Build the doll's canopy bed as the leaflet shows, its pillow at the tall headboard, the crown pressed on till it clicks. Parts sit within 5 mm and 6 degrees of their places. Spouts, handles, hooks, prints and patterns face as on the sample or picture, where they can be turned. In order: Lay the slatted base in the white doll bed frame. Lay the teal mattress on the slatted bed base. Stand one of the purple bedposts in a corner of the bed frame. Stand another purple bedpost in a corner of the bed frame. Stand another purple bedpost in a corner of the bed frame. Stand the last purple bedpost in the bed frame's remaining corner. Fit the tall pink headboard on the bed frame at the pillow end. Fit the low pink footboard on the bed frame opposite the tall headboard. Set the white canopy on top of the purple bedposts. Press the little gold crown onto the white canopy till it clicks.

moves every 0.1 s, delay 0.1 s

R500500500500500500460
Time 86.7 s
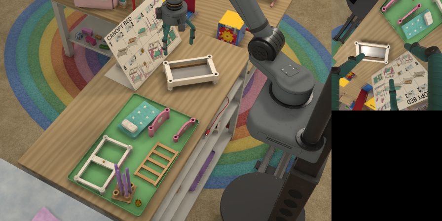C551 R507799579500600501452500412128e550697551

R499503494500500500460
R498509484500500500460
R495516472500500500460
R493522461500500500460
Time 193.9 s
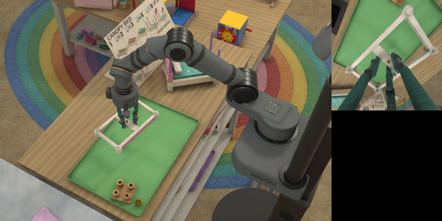C551 R464833508499600500433499426038e514724504

R535481538500509499500
R534482538500509499500
R534482538500509499500
R535481538500508499500
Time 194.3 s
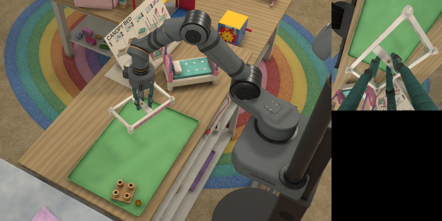C551 R479825525499600500424499435038e528716513

R534481538500508499500
R534482537500509499500
R534482537500509499500e531492518
R534481538500508500500
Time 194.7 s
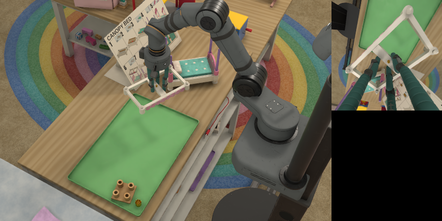C551 R494817541500600500416499446038e541712521

R534481538500508500500
R534482539500509499500
R532483539500509499500
R531484540500508499500
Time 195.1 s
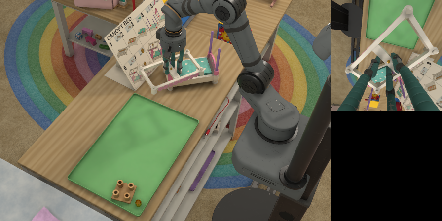C551 R511808560500600499409499458038e553709527

R530485542501508500500
R529486543501509500500
R527488545500509500500
R524490547500508500500
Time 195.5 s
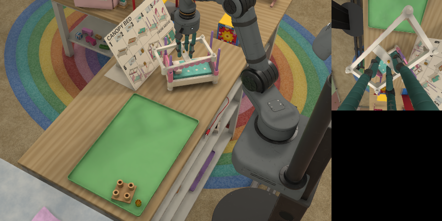C551 R522802575500600500405499469038e560710535

R521493546501507499500
R514496537501506499500
R508499526501505500500
R503500513
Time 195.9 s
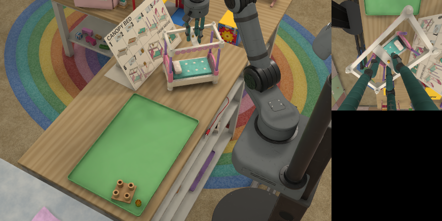C551 R530799593500600499402500479038e561716545

hold
R499499500
hold
hold
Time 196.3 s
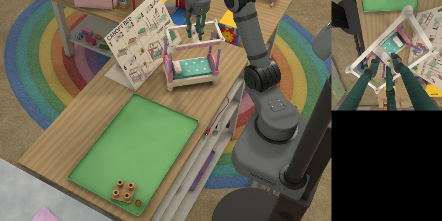C551 R531799595500600500402500480038e561716546

R499508504
R499515508
R498521512
R498521513499501501500
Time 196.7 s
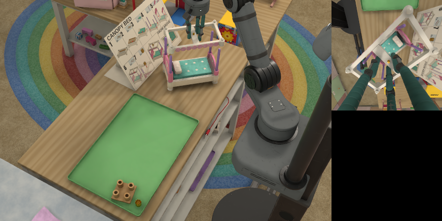C551 R530804597500600500402500480038e560719549

R499519510
R500514507
R500510503
R499509501
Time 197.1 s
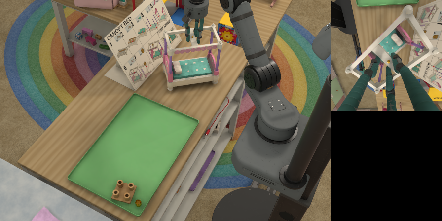C551 R530811601499600499402499481038e559723553

R499509500
R499509499
R500508498
R500508498
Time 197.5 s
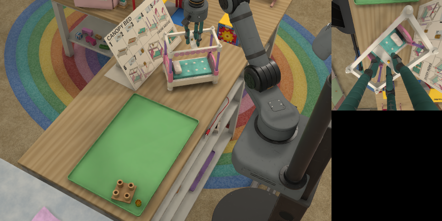C551 R530815601499600499402499481038e558724554

hold
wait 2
R499501499
R499500499499500500518
hold
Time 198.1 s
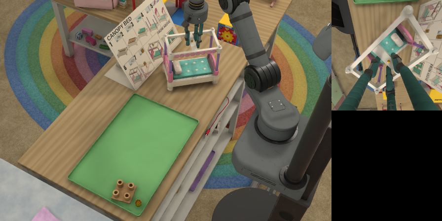C551 R530816601499600499402499481038e558724554

R500500499500500500500
R500500500
hold
hold
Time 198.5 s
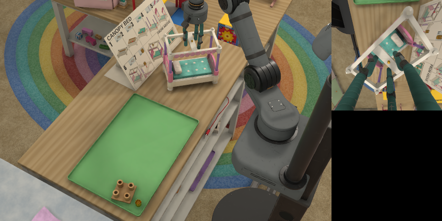C551 R530816601499600499402499481056e558724553

R500498500
R500489500
R500478499500500500482
R498471492
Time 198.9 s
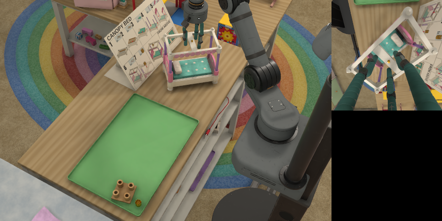C551 R530813601499600499402499481056e559722552

R494471482
R489480467500499499500
R485492455
R483503449e499484470
